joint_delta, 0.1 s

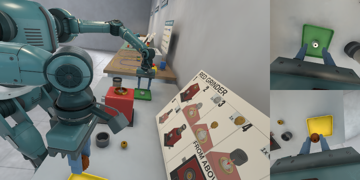R joints 93 61 -97 87 -88 85 -158, 497 -374 126, 1 0 -100, 8 -100 0, 30. L joints 97 31 -120 70 -75 67 131, 566 230 55, 1 0 -100, -99 -12 -1, 50. Torso joints 374. Base. Camera 624 -562 408, -12 89 -43, 98 19 11

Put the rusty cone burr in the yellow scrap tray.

R447505489471482442491470 B500500500
